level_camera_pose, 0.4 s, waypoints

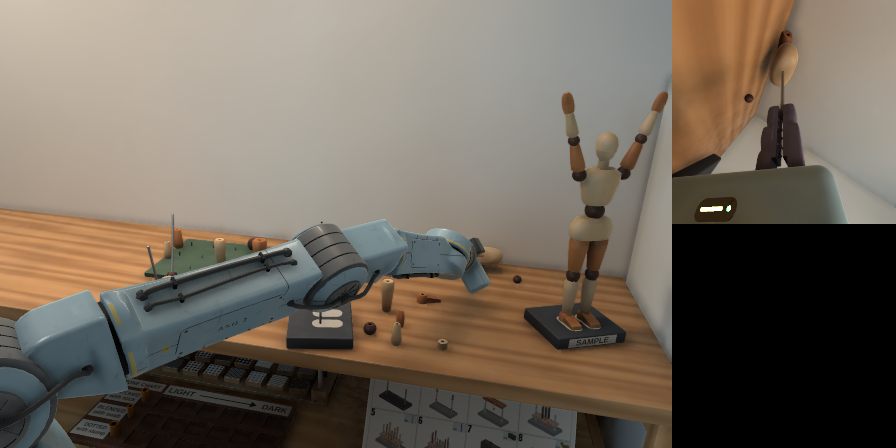R 295 460 1088, 47 34 81, -43 -71 55, 3. Camera 541, 1 34 94, 100 -2 0
R574615522547534581457429555003

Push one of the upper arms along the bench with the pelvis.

R573613525551530581462424552000
